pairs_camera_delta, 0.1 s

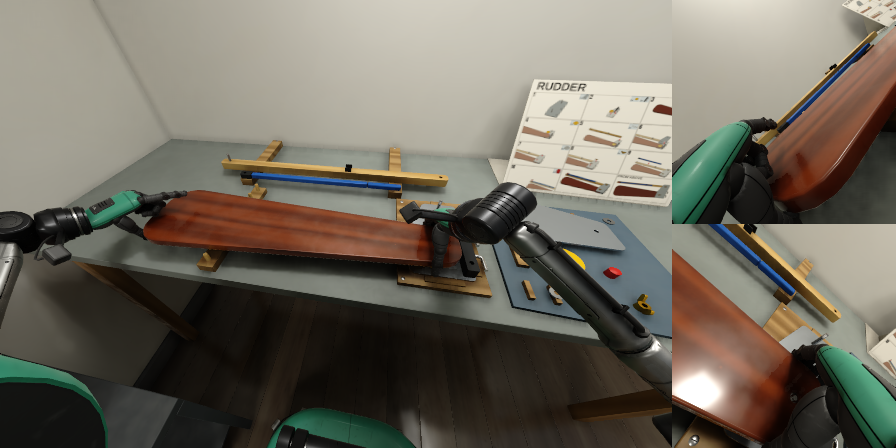R 211 55 495, 2 72 69, 16 -68 71, 96, tips 16 -12 122, 21 111 121, 5 101 126, -12 102 122, -28 105 101. L -428 -11 568, 35 28 89, -52 85 -6, 57, tips 15 -14 109, 24 -127 113, 6 -43 74, -10 -40 66, -21 -39 60. Base. Head 10 38. Camera 434, -2 -71 -71

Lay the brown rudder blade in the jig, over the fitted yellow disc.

R: position x=+0 y=-1 z=-1 rotation rx=+0.7 ry=+0.2 rz=-0.2 grip=-7 thumb thumb_x=-5 thumb_y=+18 thumb_z=+2 index index_x=+0 index_y=-21 index_z=+6 middle middle_x=+0 middle_y=-18 middle_z=+0 ring ring_x=+2 ring_y=-8 ring_z=+2 little little_x=+0 little_y=+0 little_z=+0 | L: position x=-1 y=+0 z=-3 rotation rx=-0.3 ry=-0.2 rz=+0.2 grip=-2 thumb thumb_x=+1 thumb_y=-2 thumb_z=-2 index index_x=+0 index_y=+0 index_z=+0 middle middle_x=+0 middle_y=+0 middle_z=+0 ring ring_x=+0 ring_y=+0 ring_z=+0 little little_x=+0 little_y=+0 little_z=+1 | base forward=+0 left=+0 turn_left=+0.0
